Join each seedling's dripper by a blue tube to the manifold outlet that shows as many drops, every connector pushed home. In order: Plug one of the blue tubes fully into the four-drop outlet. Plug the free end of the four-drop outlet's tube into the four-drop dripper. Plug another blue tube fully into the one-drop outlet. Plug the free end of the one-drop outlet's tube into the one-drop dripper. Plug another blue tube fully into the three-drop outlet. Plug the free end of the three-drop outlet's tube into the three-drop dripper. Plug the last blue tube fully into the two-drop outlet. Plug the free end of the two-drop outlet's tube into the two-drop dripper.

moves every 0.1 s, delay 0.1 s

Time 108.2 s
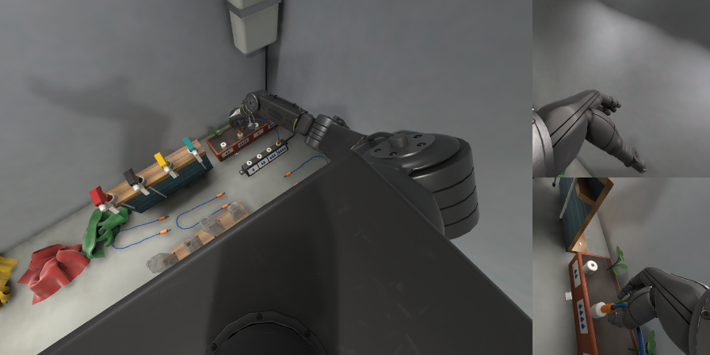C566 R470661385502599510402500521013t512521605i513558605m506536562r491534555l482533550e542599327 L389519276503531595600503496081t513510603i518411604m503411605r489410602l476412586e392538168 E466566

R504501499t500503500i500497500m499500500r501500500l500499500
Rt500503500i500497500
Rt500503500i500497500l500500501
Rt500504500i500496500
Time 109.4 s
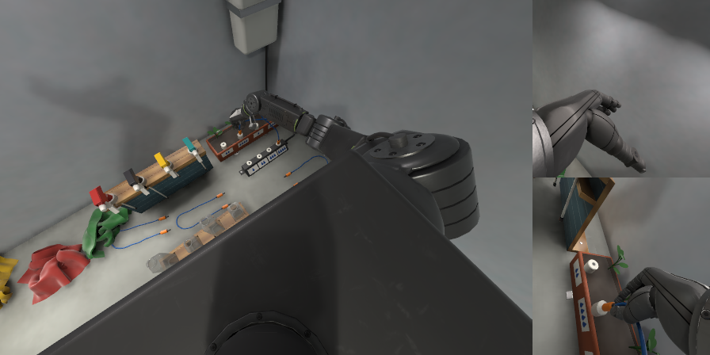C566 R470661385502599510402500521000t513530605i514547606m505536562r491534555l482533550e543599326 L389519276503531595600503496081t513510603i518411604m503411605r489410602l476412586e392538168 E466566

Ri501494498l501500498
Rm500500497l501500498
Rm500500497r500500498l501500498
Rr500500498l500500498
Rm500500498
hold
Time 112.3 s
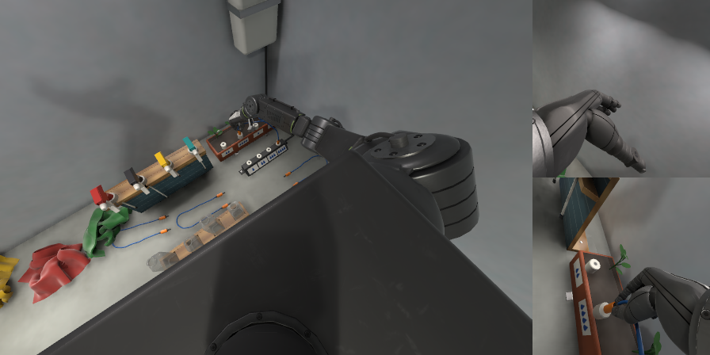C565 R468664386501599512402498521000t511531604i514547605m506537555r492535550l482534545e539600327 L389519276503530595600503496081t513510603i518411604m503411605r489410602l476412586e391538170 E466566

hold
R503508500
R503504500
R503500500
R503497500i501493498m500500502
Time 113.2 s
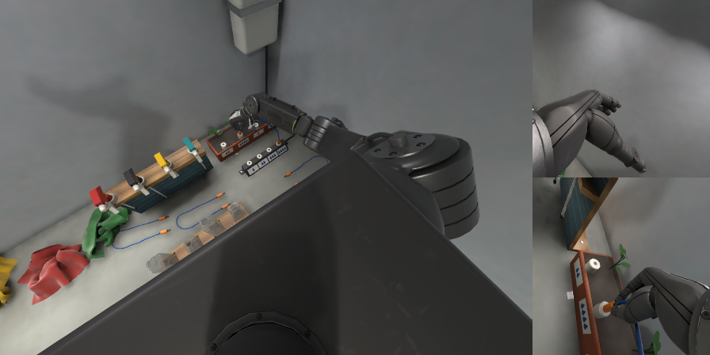C566 R470663385502599510402500521002t513529604i514550605m506536557r492534552l482534546e542600326 L389519276503531595600503496081t513510603i518411604m503411605r489410602l476412586e392538168 E466566

R501499499t500492500i499508500m499500504r500500502l500499502
Rl500500501
Rm499501507l500500501
Rr500500501
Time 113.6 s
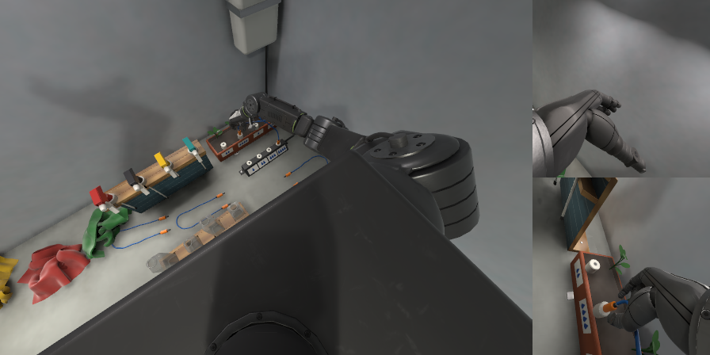C566 R470663385502599510402500521017t513518604i513561605m505536559r492534554l482532549e541600326 L389519276503531595600503496081t513510603i518411604m503411605r489410602l476412586e392538168 E466566

Rm500501506
Rm500502505l500501501
R500500495
R499499491
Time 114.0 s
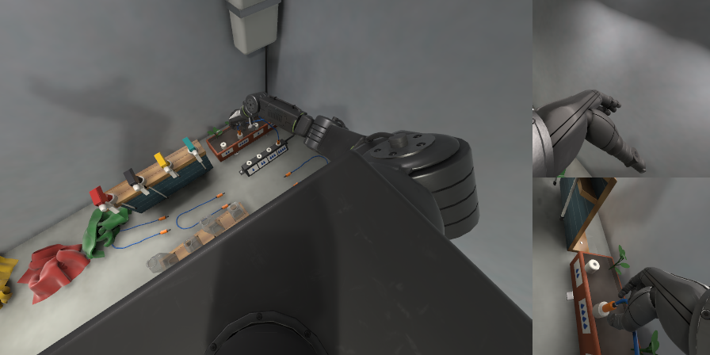C566 R469663385502599510402499521018t513518604i513561605m505536563r492534555l482533550e542600326 L389519276503531595600503496081t513510603i518411604m503411605r489410602l476412586e391538168 E466566

R498497483
R497495478500501502500m501501503
R501496480501502508500
R505497488502504516500m501500500
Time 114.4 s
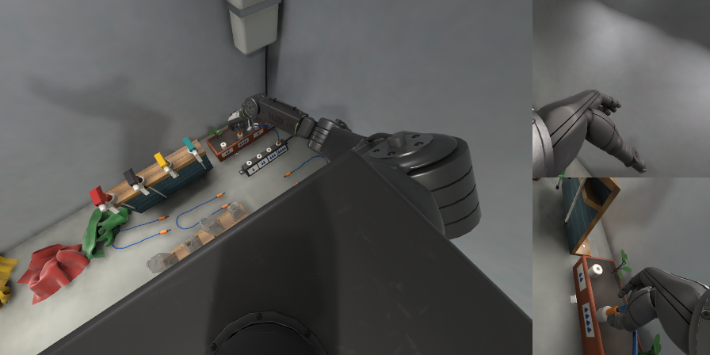C566 R469662379501599511402498522018t513518604i513561605m505537566r492534555l482533550e547602324 L389519276503531595600503496081t513510603i518411604m503411605r489410602l476412586e392538168 E466566

R510499495503506521500m500500499
R511500497503507523500m499499497
R512500498504507523500
R511501498505507523500
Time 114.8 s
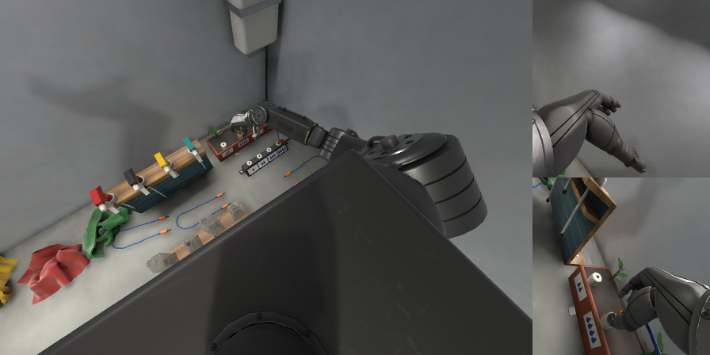C566 R470661378482597514406479526018t513518604i513561605m505537565r492534555l482533550e553605319 L389519276503531595600503496081t513510603i518411604m503411605r489410602l476412586e392538168 E466566

R511501498506508523500m500500499
R511502498506508523500
R511502498507508522500
R511502498508508522500
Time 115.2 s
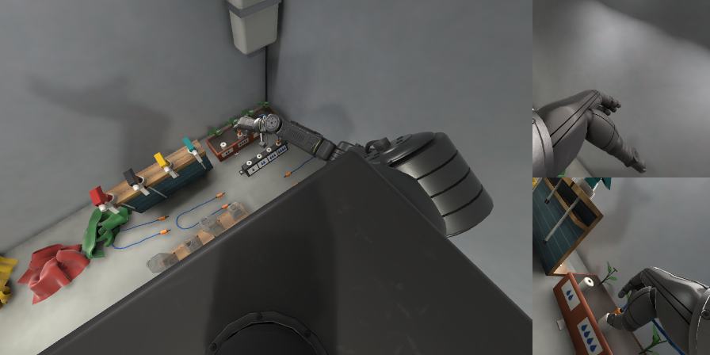C566 R472661377459589521417454532018t513518604i513561605m505537563r492534555l482533550e558611311 L389519276503531595600503496081t513510603i518411604m503411605r489410602l476412586e391538168 E466566

R511502497508509522500
R511503496508509521500
R515503493508509518500
R520503487507509514500
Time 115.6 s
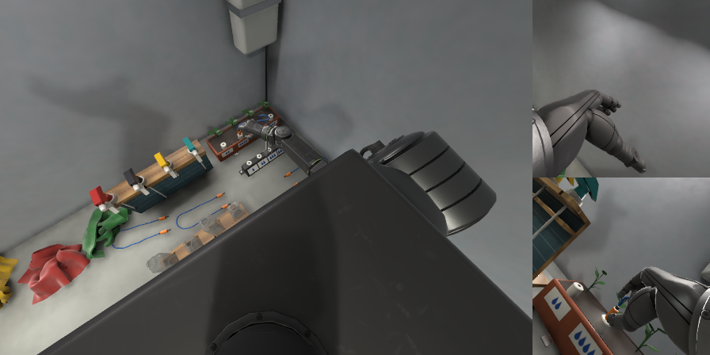C566 R476661377439572534437430534018t513518604i513561605m505537562r492534555l482533550e549620294 L389519276503531595600503496081t513510603i518411604m503411605r489410602l476412586e391538168 E466566

R533503477504508507500
R543502468500508501500
R549501463498507497500e541502452
R548501463497507496500e541497456
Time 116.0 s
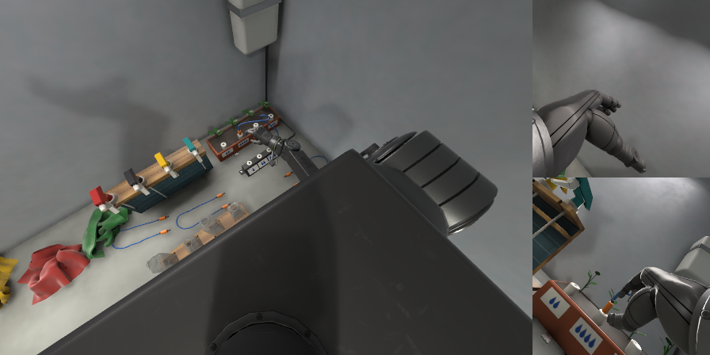C566 R487662370438566543446424537018t513518604i513561605m505537562r492534555l482533550e555623279 L389519276503531595600503496081t513510603i518411604m503411605r489410602l476412586e392538168 E466566

R538500471497505496500e533495466
R526501480e521495477
R513500489
R506500495
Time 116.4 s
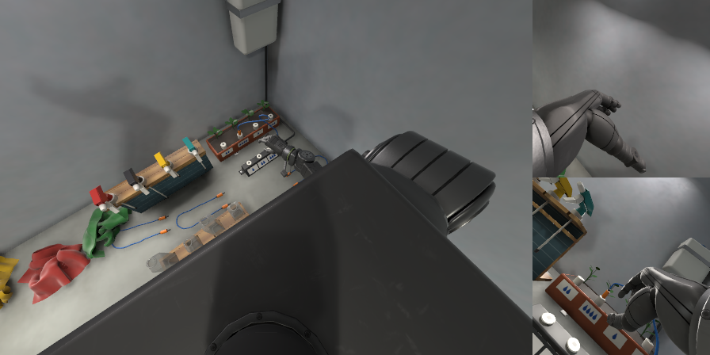C566 R498662361443569544445428542018t513518604i513561605m505537562r492534555l482533550e564621271 L389519276503531595600503496081t513510603i518411604m503411605r489410602l476412586e391538169 E466566

R502500498500500500500
R501500500
hold
hold
hold
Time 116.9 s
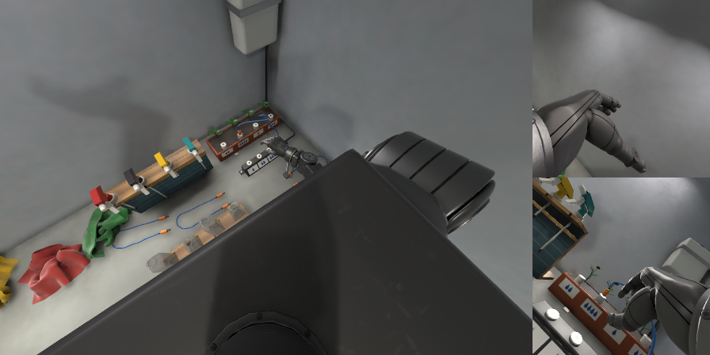C566 R499663360443570544445428542018t513518604i513561605m505537562r492534555l482533550e564621270 L389519276503531595600503496081t513510603i518411604m503411605r489410602l476412586e391538168 E466566

hold
R503502499497499500500
R509509497492497501500e505498504
R518519494483495502500e510497509
R530529491473493502500e513495514
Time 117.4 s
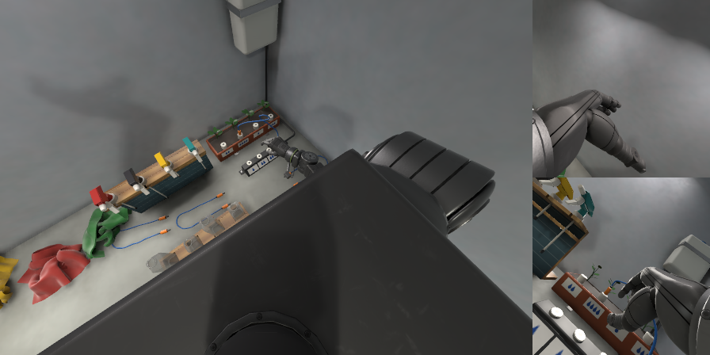C566 R502665359442572537444431546018t513518604i513561605m505537562r492534555l482533550e566621271 L389519276503531595600503496081t513510603i518411604m503411605r489410602l476412586e391538168 E466566

R542537487463493500500e519492519
R554540485455495498500e522490523
R563539483450498495500e523488524
R564533483450502493500e522488523
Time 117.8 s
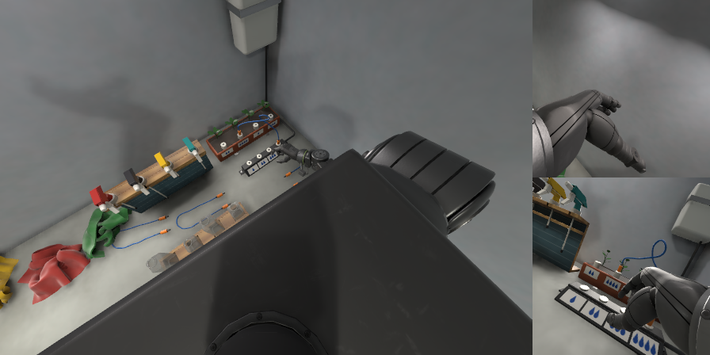C566 R517678353441581497440459569018t513518604i513561605m505537562r492534555l482533550e572618278 L389519276503531595600503496081t513510603i518411604m503411605r489410602l476412586e391538168 E466566

R559525485456505492500e519489519
R546516489466506492500e514491514
R529509493479504494500
hold
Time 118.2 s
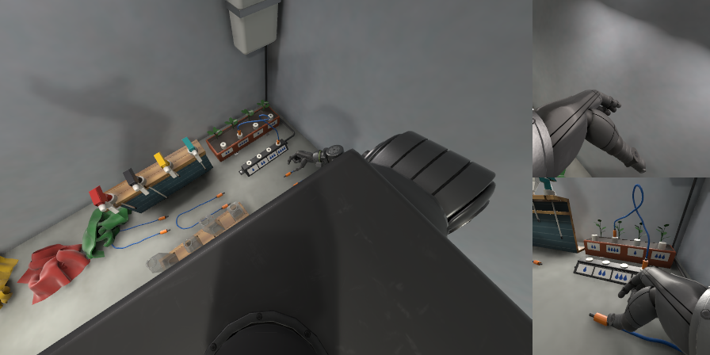C566 R532685348446577467442494581018t513518604i513561605m505537562r492534555l482533550e576615282 L389519276503531595600503496081t513510603i518411604m503411605r489410602l476412586e391538169 E466566

hold
R501499499
hold
hold
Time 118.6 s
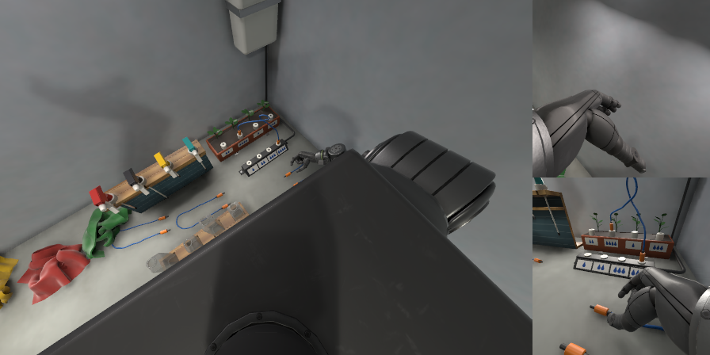C566 R535685348447576463443500582018t513518604i513561605m505537562r492534555l482533550e577614284 L389519276503531595600503496081t513510603i518411604m503411605r489410602l476412586e391538169 E466566

R499502498t500502500i500498500
R496505497501501500500t500504499i500495499l500500499
R492509494502501501500t500502500i500498500
R489513491502501502500t500505499i500495499
R488515490502501502500t500499500i500501500
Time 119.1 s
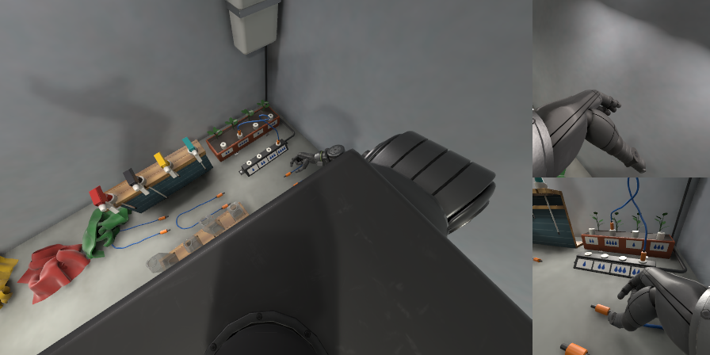C566 R533687347446577464443499582014t513521604i513558605m505537562r492534555l482533550e575616282 L389519276503531595600503496081t513510603i518411604m503411605r489410602l476412586e391538169 E466566

R488514491502501501500l500500501
R491512492t500498501
R493509494
R495506496
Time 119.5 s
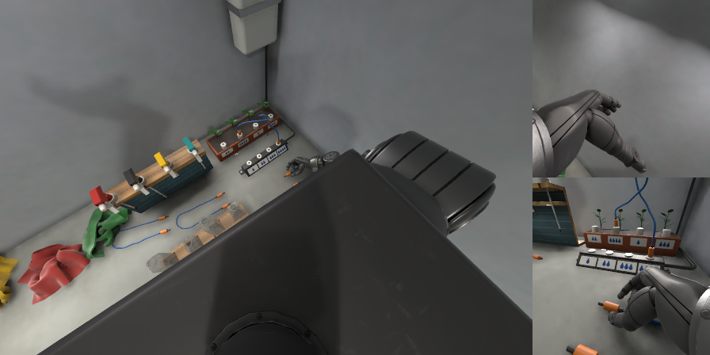C566 R530691344445577466444496583014t513520604i513558605m505537562r492534555l482533550e572617281 L389519276503531595600503496081t513510603i518411604m503411605r489410602l476412586e391538169 E466566

R497504497
hold
hold
R500501499t499506500i500497501
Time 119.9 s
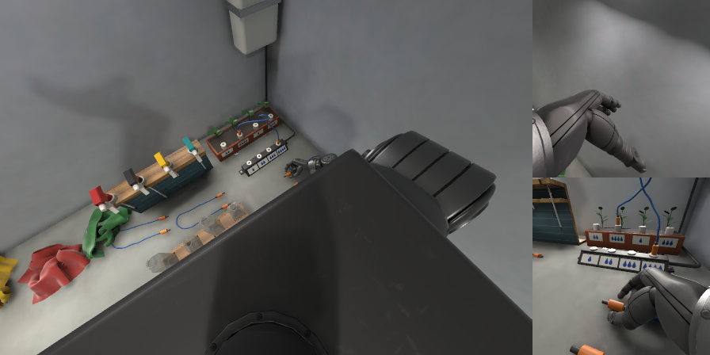C566 R528693343445577467444496583014t514521605i513559605m505537562r492534555l482533550e571618281 L389519276503531595600503496081t513510603i518411604m503411605r489410602l476412586e391538169 E466566

R500502499i500497500
Ri500495500
Rt498506500i500494500
hold
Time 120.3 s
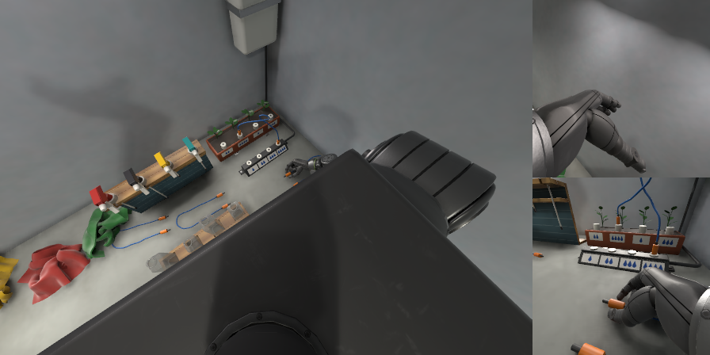C566 R528693343445577466444496583008t515525605i513554605m505537562r492534555l482533550e571618282 L389519276503531595600503496081t513510603i518411604m503411605r489410602l476412586e391538169 E466566

Rt498506499i500495500
Rt498507499i501494500
Rt497504499i500498499
Rt498508497i501493497m500500499l500500499
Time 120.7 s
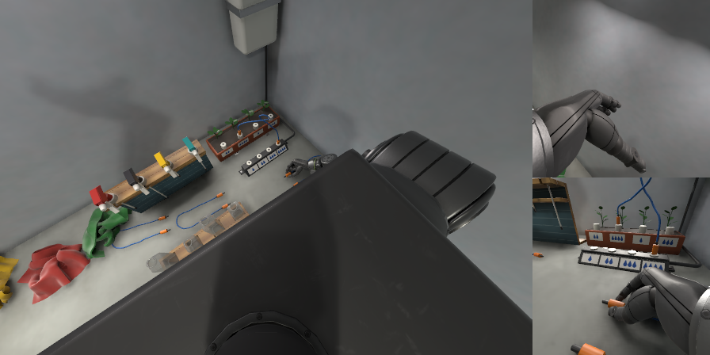C566 R528693343445577467444496583003t515527605i513550606m505537562r492534555l482533550e571618282 L389519276503531595600503496081t513510603i518411604m503411605r489410602l476412586e391538169 E466566

Rt499514495i502487495m500500497r500500498l501500498
Rt499519493i503483494
Ri503484494m500500497r500500498l501500498
Rm500500497r500500498l501500498
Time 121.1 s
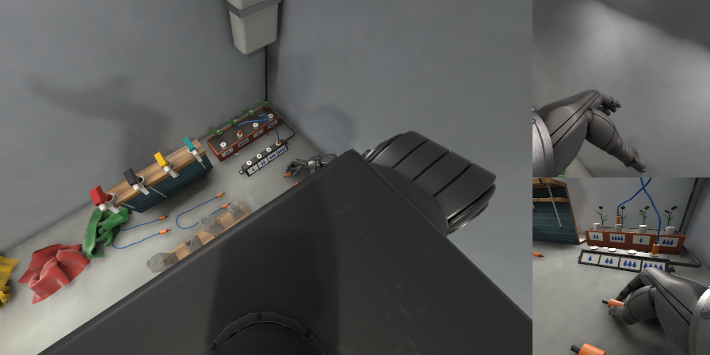C566 R528693343445577467444496583002t515528605i513549605m505537560r492534554l482533549e571618281 L389519276503531595600503496081t513510603i518411604m503411605r489410602l476412586e391538169 E466566

R500501500r500500498
Rm500500497r500500498l500500498
hold
R500499500m500500498r500500498l500500498
R500495500m500500498r500500498
R500488500
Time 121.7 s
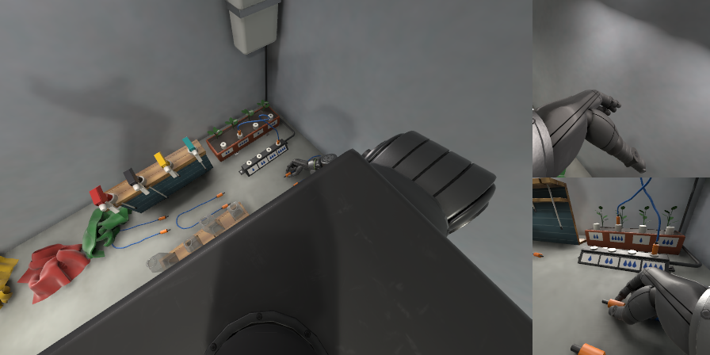C566 R528693343445577467444496583002t515529605i514549605m505537555r492534550l482533545e571618281 L389519276503531595600503496081t513510603i518411604m503411605r489410602l476412586e391538169 E466566

R500480500t501512496i501489496m500500498r500500498l500501498
R501478499t502508498i500493498m500501498
R501480499t502509497m500501499r499501499
R501487499500500501500t501511497i501490497l500501499
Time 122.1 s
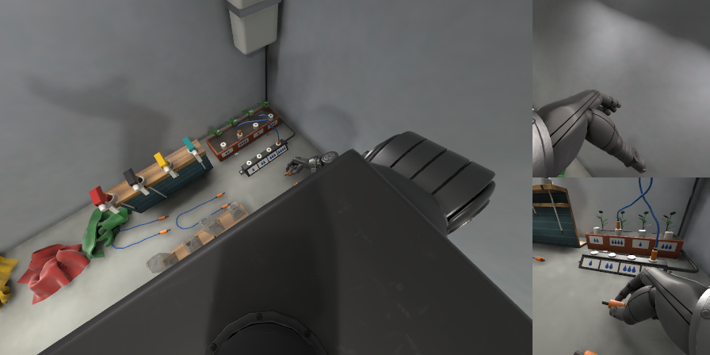C566 R528687343446577467444497583003t514528605i513550606m505538553r492534548l482534543e575616278 L389519276503531595600503496081t513510603i518411604m503411605r489410602l476412586e391538169 E466566

Rt501509497i501491497r500501499
Rt500508498i501492497r500501499l500501500
Rm500500501r500501500
R500499499l500500501
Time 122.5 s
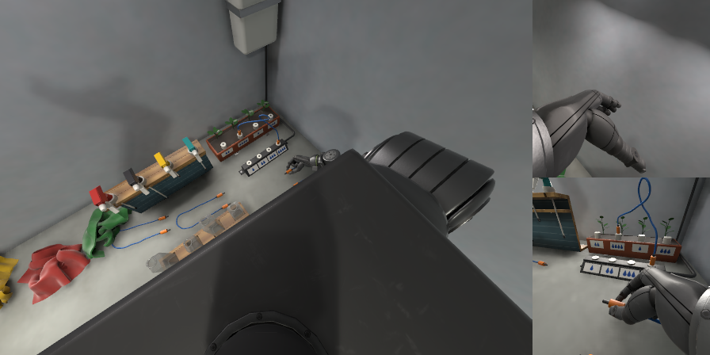C566 R528685343445577467444496583003t515529605i513550606m505538553r492535547l482535543e576616277 L389519276503531595600503496081t513510603i518411604m503411605r489410602l476412586e391538169 E466566

hold
hold
hold
R500495500502500499500t501510497i502491497
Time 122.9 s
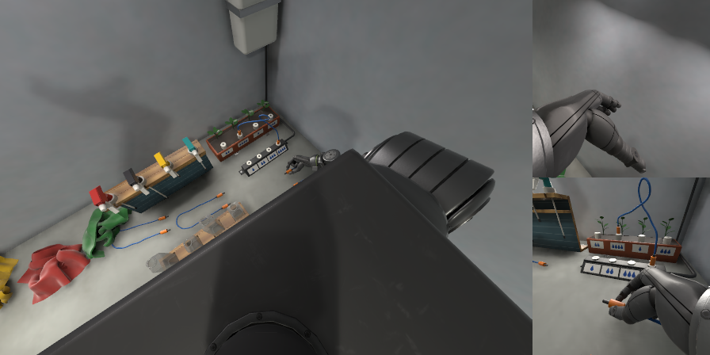C566 R528685343445576467444496583003t515529605i513550605m505538554r492536548l482535544e576616277 L389519276503531595600503496081t513510603i518411604m503411605r489410602l476412586e391538169 E466566

R498490500505499497500t501513495i502487495
R494482501510498494500t501514495m500500499l500500499
R489477500514497492500i502486495r500500499
R485476500518496490500
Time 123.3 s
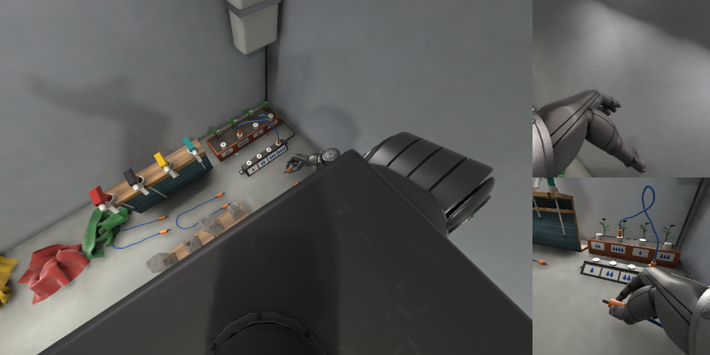C566 R527682344449581471443493582002t515529605i513550605m505538553r492536548l482535543e578615275 L389519276503531595600503496081t513510603i518411604m503411605r489410602l476412586e391538168 E466566

R483478500519495490500
R482481501520494490500
R482483502520494491500
R481486502521493491500
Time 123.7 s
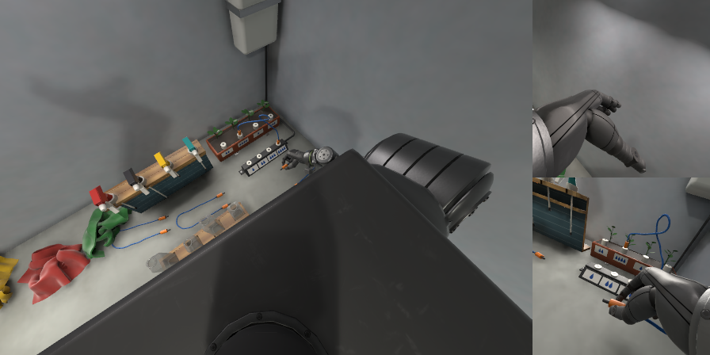C566 R521674345462592490436482575002t515529605i513550605m505538553r492536547l481535543e581614270 L389519276503531595600503496081t513510603i518411604m503411605r489410602l476412586e391538169 E466566

R480488501520492492500
R480490501520491491500
R480491501519491491500
R480492502519491490500
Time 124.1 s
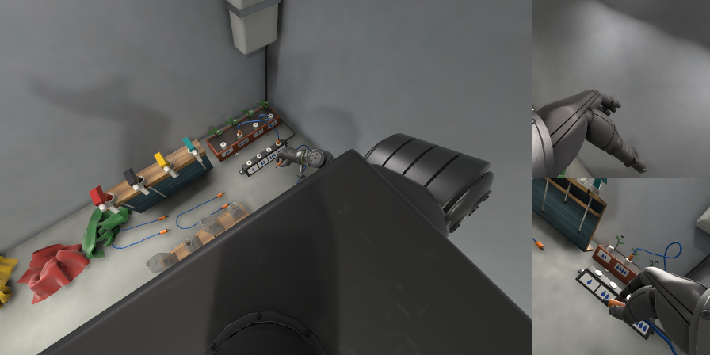C566 R514671346472596508427473563002t515529605i513550605m505538553r492536547l481535543e579615267 L389519276503531595600503496081t513510603i518411604m503411605r489410602l476412586e391538169 E466566

R480494502519490490500
R479495502518490490500
R479496502518490489500
R479496502518491488500
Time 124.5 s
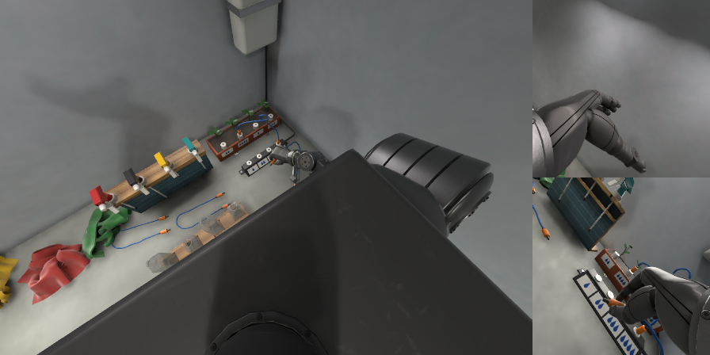C566 R508669347481595526417470548002t515529605i513550605m505538553r492536547l481535543e576616267 L389519276503531595600503496081t513510603i518411604m503411605r489410602l476412586e391538169 E466566

R479498502518491487500
R478498502517491487500
R478499502517492487500
R478501502517492486500
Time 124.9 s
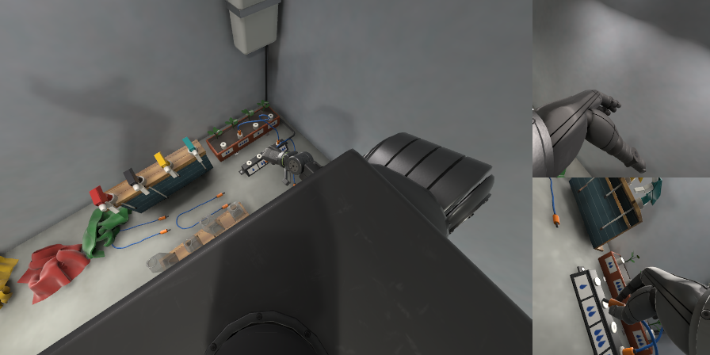C566 R501668349492590544409476533002t515529605i513550605m505538553r492536547l481535543e570619266 L389519276503531595600503496081t513510603i518411604m503411605r489410602l476412586e391538169 E466566

R478502502517493486500
R478504502517494485500e475507495
R478504502518496486500e475506495
R478506503519496486500e473506494
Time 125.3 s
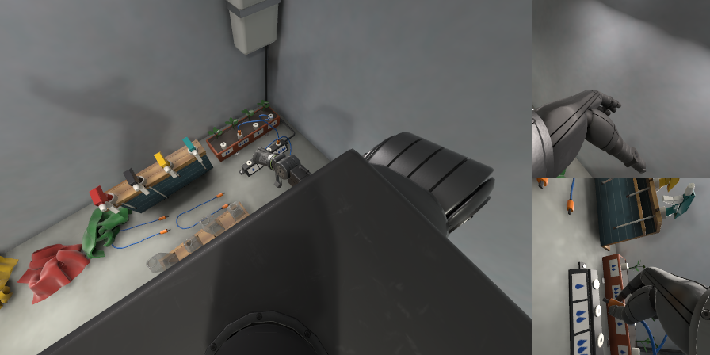C566 R493669350502580561404486522002t516529605i513550605m505538553r492536547l481535543e561622264 L389519276503531595600503496081t513510603i518411604m503411605r489410602l476412586e391538169 E466566

R477507503519497487500e467506490
R478509502518498487500e461505487
R479510502517499489500e460503486
R481512502514499491500r500501500e464502490
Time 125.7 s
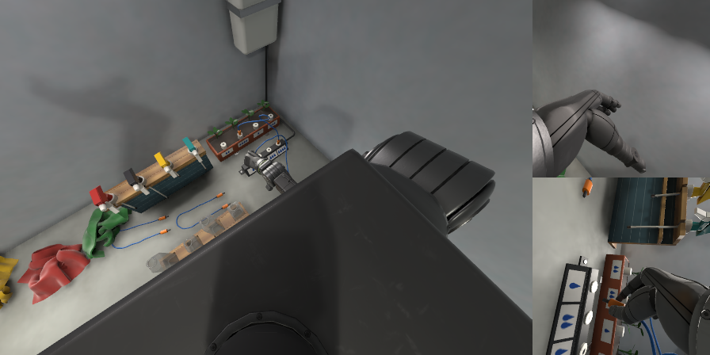C566 R486672352511564576402496518002t516529605i513550605m505538553r492536547l481535543e550624261 L389519276503531595600503496081t513510603i518411604m503411605r489410602l476412586e391538168 E466566

R483514501510499494500e470501495
R487513501e478501500
R492511501e486500502
R497507500501500500500e493500502
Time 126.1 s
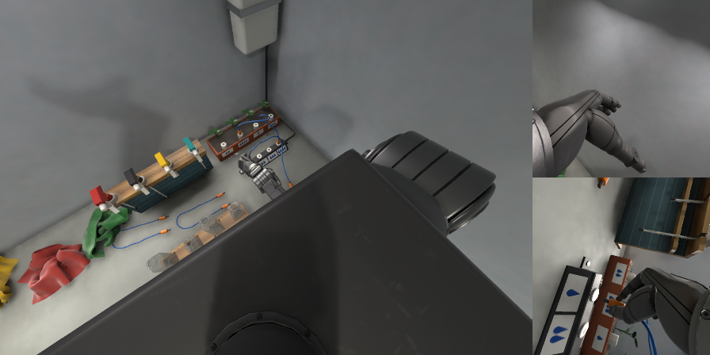C566 R481676353514556582401500517002t516529605i513550605m505538553r492536547l481535543e541624260 L389519276503531595600503496081t513510603i518411604m503411605r489410602l476412586e392538169 E466566

Re498500502
hold
hold
hold
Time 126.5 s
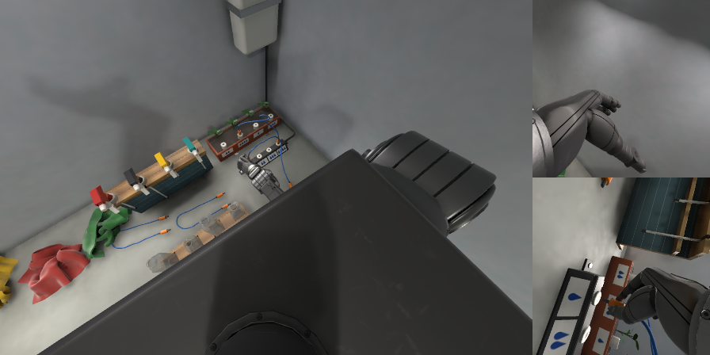C566 R480677353514556582401500517002t516529605i513550605m505538553r492536547l481535543e541624260 L389519276503531595600503496081t513510603i518411604m503411605r489410602l476412586e392538168 E466566

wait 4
R502500500
hold
hold
R502500500
R503501500
R503502500
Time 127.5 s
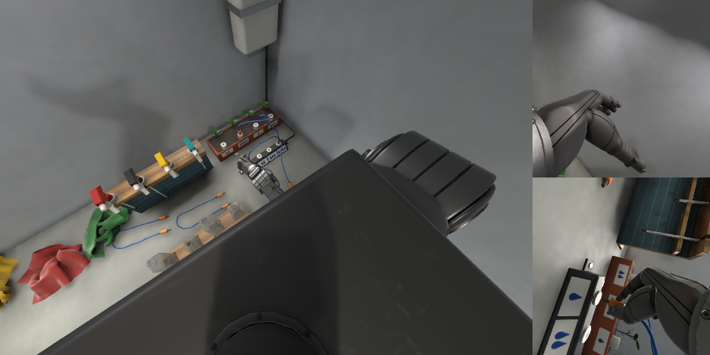C566 R481677353514556582401500517002t516529605i513550605m505538553r492536547l481535543e541624260 L389519276503531595600503496081t513510603i518411604m503411605r489410602l476412586e392538168 E466566

R503503499e502501502
R502503499e503501503
hold
R502501500
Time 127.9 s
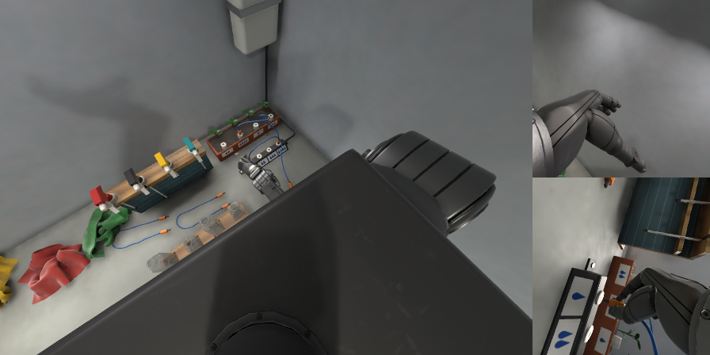C566 R481678353514556582401500517002t516529605i513550605m505538553r492536547l481535543e542624261 L389519276503531595600503496081t513510603i518411604m503411605r489410602l476412586e391538169 E466566

hold
hold
hold
hold
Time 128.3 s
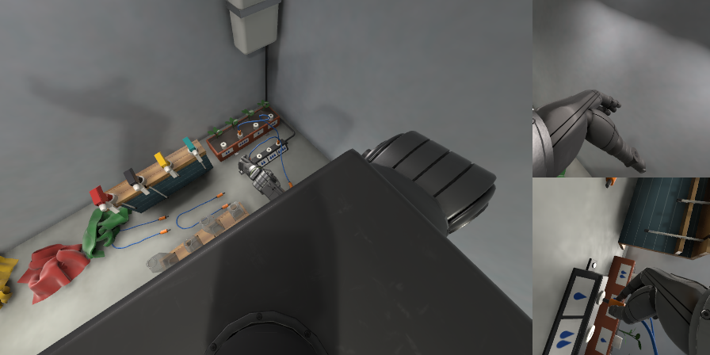C566 R481678353514556582401500517002t516529605i513550605m505538553r492536547l481535543e542624261 L389519276503531595600503496081t513510603i518411604m503411605r489410602l476412586e391538169 E466566

R501500499
R500500499
Re501500502
R500500500
R501501500
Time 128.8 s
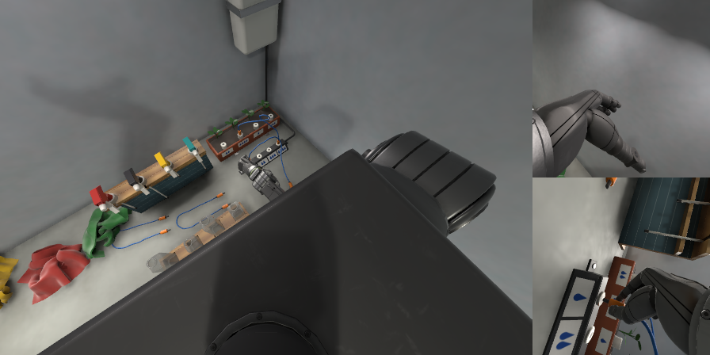C566 R481678353514556582401500517002t516529605i513550605m505538553r492536547l481535543e542624261 L389519276503531595600503496081t513510603i518411604m503411605r489410602l476412586e392538169 E466566

R501502500e502500503
R501503499e502500503
Re502500503
hold
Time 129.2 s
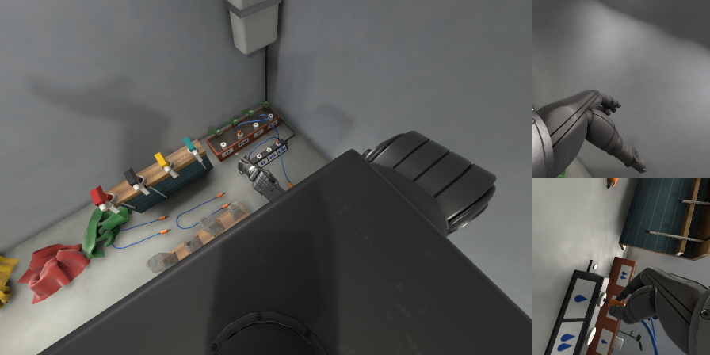C566 R481679352514556582401500517002t516529605i513550605m505538553r492536547l481535543e543624262 L389519276503531595600503496081t513510603i518411604m503411605r489410602l476412586e392538168 E466566

hold
hold
R501501500t499515495i503484494
R502503500t499517494i503482493
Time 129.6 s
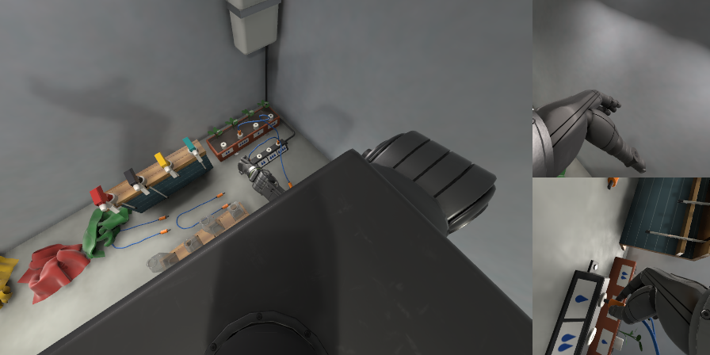C566 R481679352514556582401500517002t515529605i513550605m505538553r492536547l481535543e543624263 L389519276503531595600503496081t513510603i518411604m503411605r489410602l476412586e392538168 E466566

R502504500e500501503
R502505500t501519492i504481491e501501503
R502506501t502523490i505477489e500501504
R502507501t503526488i505474486e498501503
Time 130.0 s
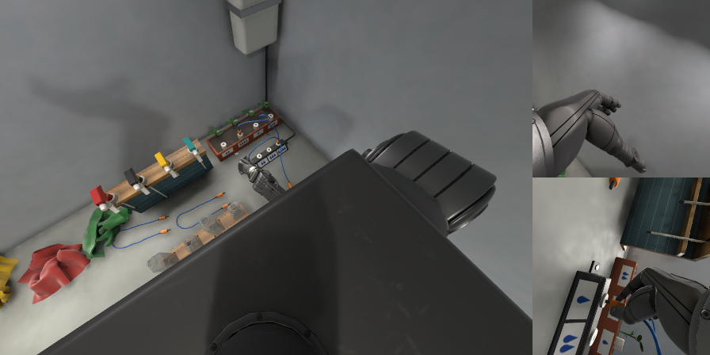C566 R481680353514556582401500517001t514530604i513549605m505538553r492536547l481535543e543624263 L389519276503531595600503496081t513510603i518411604m503411605r489410602l476412586e391538169 E466566

Rt504529486i506471484
Rt505532483i507468481
Rt505535480i508466478
R502503500
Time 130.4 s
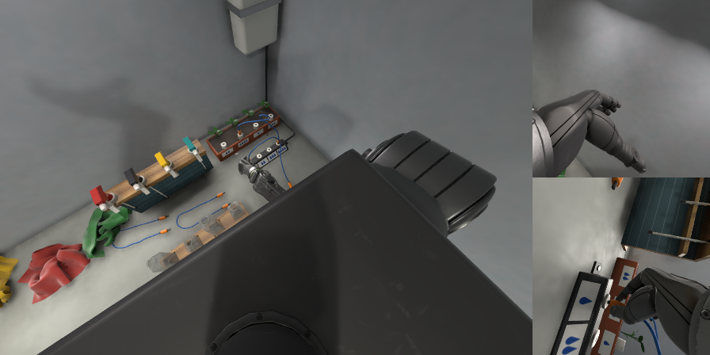C566 R481681353514556582401499517001t514530604i513549605m505538553r492536547l481535543e543624264 L389519276503531595600503496081t513510603i518411604m503411605r489410602l476412586e391538169 E466566

hold
hold
R502503501
hold
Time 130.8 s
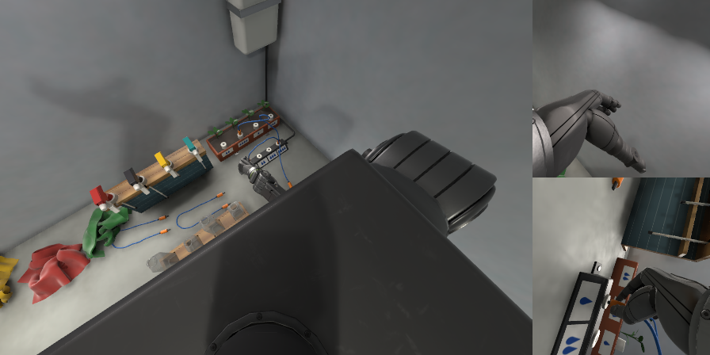C566 R481681353514556582401499517000t514531604i513549605m505538553r492536547l481535543e543624264 L389519276503531595600503496081t513510603i518411604m503411605r489410602l476412586e391538169 E466566

hold
hold
R502501501
R502500501t505527487i506473485
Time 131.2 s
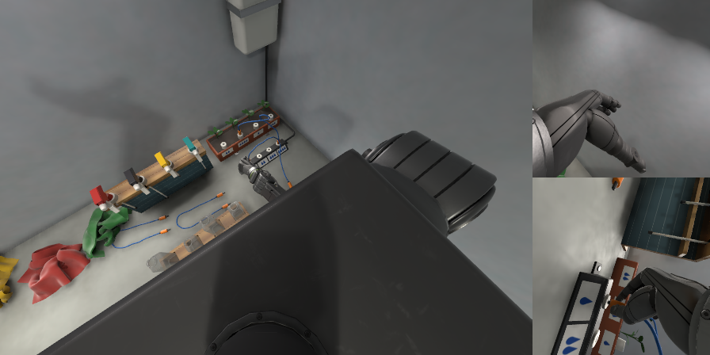C566 R481681353514556582401499517000t514531604i513549605m505538553r492536547l481535543e543624264 L389519276503531595600503496081t513510603i518411604m503411605r489410602l476412586e391538169 E466566

R502499501t502510497i502490497
Rt499500500i500501500
Rt499499500i500501500
Rt499499500i500501500
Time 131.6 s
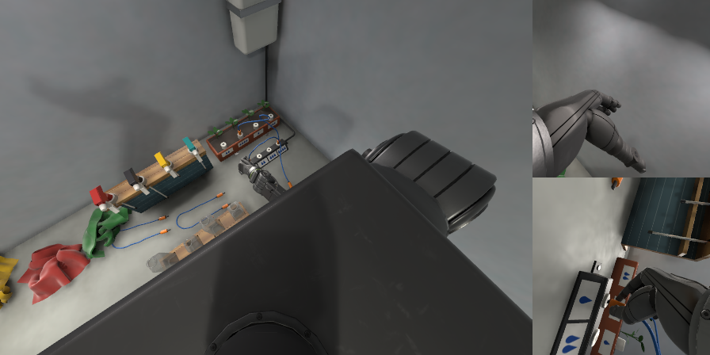C566 R481681352514556582401500517004t514528605i513552606m505538553r492536547l481535543e543624264 L389519276503531595600503496081t513510603i518411604m503411605r489410602l476412586e391538169 E466566

Rt500498499i500501499
Rt500494499i500505499m500500501r500499501l500500501
R501500500t499491500i499508500m500501503r500500503
Rt499494500i499506500m500500504r500499504l501498504
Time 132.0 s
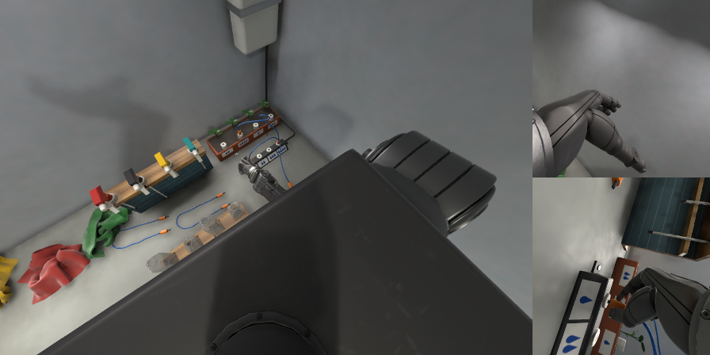C566 R481681353514556582401500517011t514523604i513556605m505538554r492536548l481535543e543624264 L389519276503531595600503496081t513510603i518411604m503411605r489410602l476412586e391538169 E466566

Ri500502500m500500505r500497504l500499503
R501499500m500497505r500498504l501499504
R501497500m500498504r500499504l500499503
R500494500m500499503l501499503
